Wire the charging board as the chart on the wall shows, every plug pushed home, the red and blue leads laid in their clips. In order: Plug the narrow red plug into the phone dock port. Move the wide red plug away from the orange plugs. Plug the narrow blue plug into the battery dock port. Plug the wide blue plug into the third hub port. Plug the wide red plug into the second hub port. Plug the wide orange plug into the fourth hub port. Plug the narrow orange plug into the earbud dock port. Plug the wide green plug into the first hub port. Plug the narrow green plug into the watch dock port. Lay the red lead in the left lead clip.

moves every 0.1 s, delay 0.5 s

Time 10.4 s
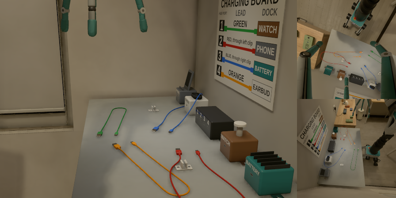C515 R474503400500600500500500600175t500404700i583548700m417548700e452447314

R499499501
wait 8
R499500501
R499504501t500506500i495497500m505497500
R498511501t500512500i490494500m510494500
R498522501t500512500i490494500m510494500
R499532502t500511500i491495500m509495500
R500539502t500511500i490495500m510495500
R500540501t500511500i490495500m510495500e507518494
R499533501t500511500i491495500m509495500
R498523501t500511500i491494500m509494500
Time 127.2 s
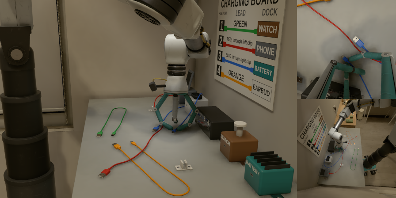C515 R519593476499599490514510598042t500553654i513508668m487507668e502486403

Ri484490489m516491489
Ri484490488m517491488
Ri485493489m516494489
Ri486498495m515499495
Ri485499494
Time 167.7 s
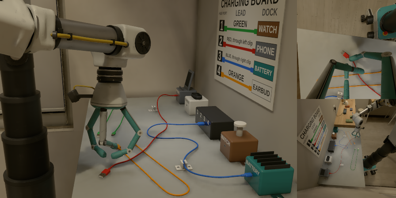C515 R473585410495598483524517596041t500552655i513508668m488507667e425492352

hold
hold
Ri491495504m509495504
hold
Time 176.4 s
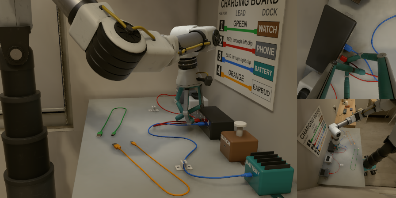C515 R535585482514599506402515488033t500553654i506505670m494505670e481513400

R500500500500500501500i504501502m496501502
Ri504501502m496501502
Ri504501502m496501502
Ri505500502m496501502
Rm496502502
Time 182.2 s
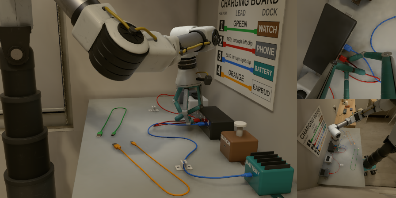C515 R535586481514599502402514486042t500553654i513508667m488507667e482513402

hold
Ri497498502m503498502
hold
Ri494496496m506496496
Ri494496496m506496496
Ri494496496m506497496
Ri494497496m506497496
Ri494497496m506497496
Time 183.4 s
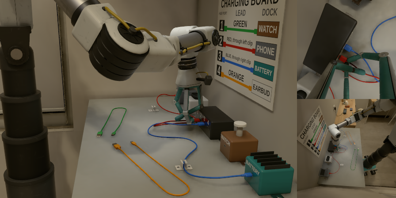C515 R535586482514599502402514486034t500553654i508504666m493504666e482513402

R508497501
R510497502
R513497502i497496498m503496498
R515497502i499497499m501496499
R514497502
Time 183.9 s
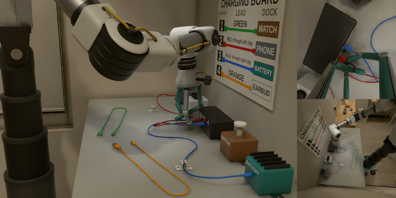C515 R535586482514599502402514486033t500553654i507503665m493503665e482513402

R509498501
R501498500
R495499499
R494499499
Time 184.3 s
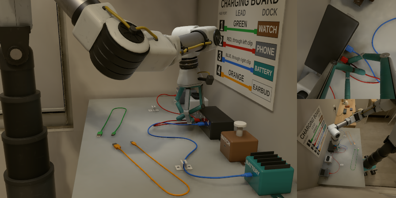C515 R536586482513599502402513486037t500553654i507508666m494509666e483513403

hold
hold
hold
Ri498499499
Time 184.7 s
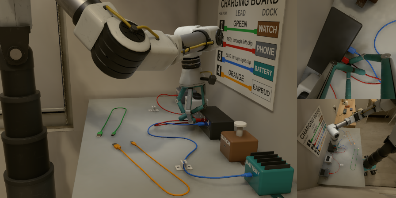C515 R538586482514599502402514486040t500553654i507511666m493511666e483513404

Ri502501501m498501501
hold
hold
Ri502501501m498501501
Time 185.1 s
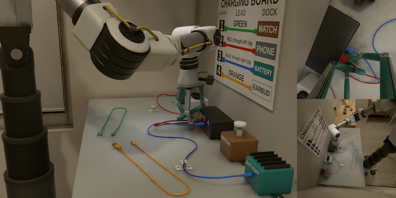C515 R537586482514599502402514486035t500553654i507506665m493506666e482513403

Ri502501501m498501501
Ri502501501m498501501
Ri503501501m497501501
Ri503501501m497501501
Ri503501501m497501501
Ri503501501m497501501
Ri503501501m497501501
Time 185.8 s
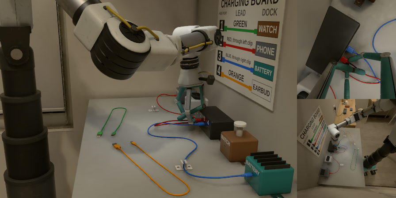C515 R537586482514599502402514486040t500553654i511508667m490508667e483513403

Ri503501501m497501501
Rm497501501
Ri503501501m497501501
R498498500t500484507i493496499m508496498
R494493500t500450514i496498499m505497498
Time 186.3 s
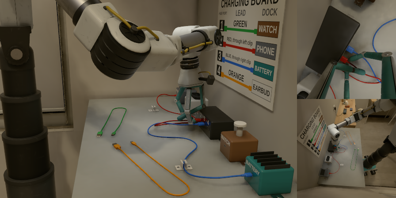C515 R537586482514599502402514486044t500553654i513508668m486509668e483513403

R488486499t500435516i496498499m504498498
R476474496500498500500t500455505i501500499
R466465492500493500500t500478499i501501500
R457468485500480500500t500493498
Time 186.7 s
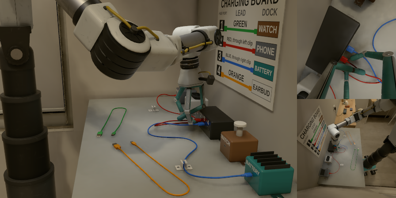C515 R537586482514599502402514486048t500553654i516509669m482510670e483513403

R453477477500468499500t500496500i501501500
R452489471500458500500t500499501
R453494469500454500500
R455497469500452500500
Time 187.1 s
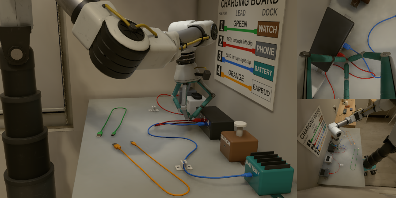C515 R532581481514599502402514485013t500489668i512506667m488507668e482512401

R455498470500452500500
R456498470500452500500
R456498470501452500500
R456499469501452500500
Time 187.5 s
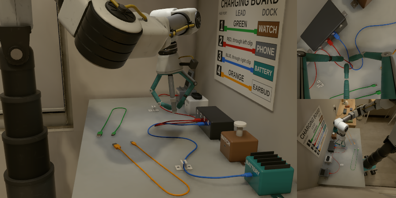C515 R517573473513599507415515450017t500485668i513508667m488507668e479505386

R456499469501452501500
R456498469500452501500
R457499470501453501500
R460507473501457500500
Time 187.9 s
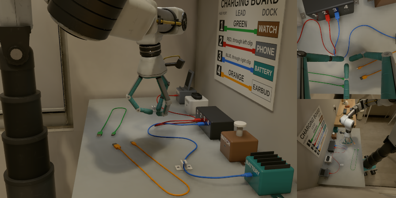C515 R502573463508599513455515412017t500485668i513508667m488507668e474491370

R466516477501463500500
R477520485500476501500
R489518493500488501500
R495511499
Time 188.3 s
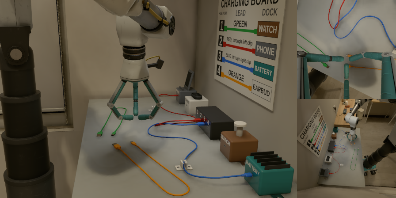C515 R487573452499599516510516402017t500485668i513508667m488507668e469475360

R498505501
hold
hold
hold
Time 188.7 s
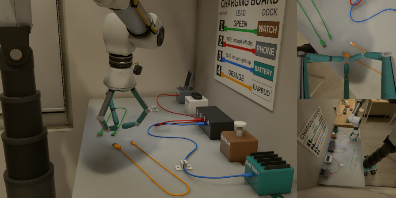C515 R476578445492599515547517413017t500485668i513508667m488507668e466466356

hold
hold
R500499501
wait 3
Rt500507506
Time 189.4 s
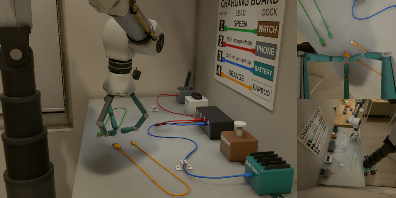C515 R475580444492598515548517414017t500485668i513508667m488507668e466468356

hold
Rt500507506
Rt500507505
Rt500507505
Rt500507505
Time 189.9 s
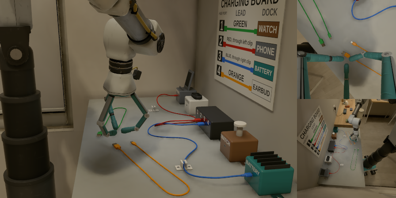C515 R476580444492598515548517414017t500485668i513508667m488507668e466468356

Rt500510502
Rt500512499
Rt500514496
Rt500515494
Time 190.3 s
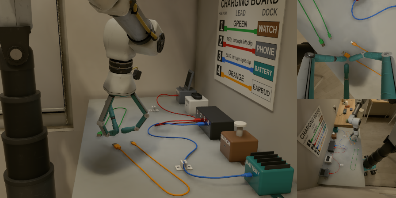C515 R476580444492598515548517414010t500495677i513508667m488507668e466468356

Rt500515494
Rt500514494
Rt500514493
Rt500514492
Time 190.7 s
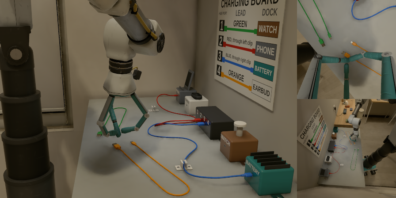C515 R476580444492598515548517414012t500509679i513508667m488507668e466468356

R499501501t500514492
R499504501t500513491
R499510500t500513491
R499514500500499500500t500510492
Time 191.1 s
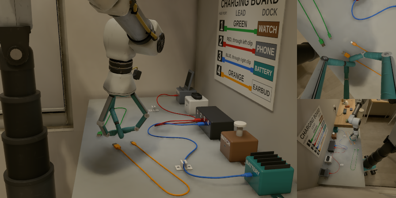C515 R476580444492598515548517414025t500528671i513508667m488507668e466468356

R499518499
R499519499499499499500
R499519500
R498518501
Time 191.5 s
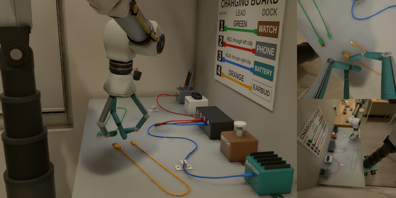C515 R476581445492598515548518414037t500546660i513508667m488507668e466469356

R499514501500500500500
R499509501
hold
R499501500
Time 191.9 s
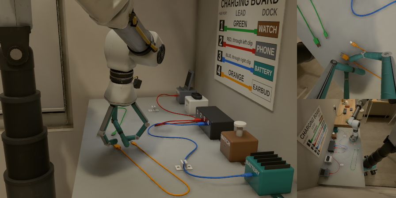C515 R476587444492599515549517414042t500553654i513508667m488507668e466472357

hold
hold
hold
Ri491495504m509495504
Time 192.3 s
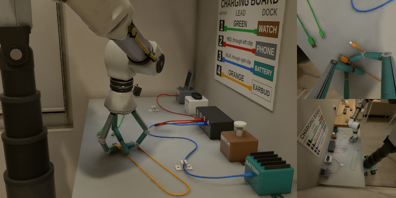C515 R476592444492599515549517414042t500553654i513508667m488507668e465477358

hold
Ri484491488m509495504
Ri484491488m510494502
Ri484492489m517491488
Ri484495492m517495488
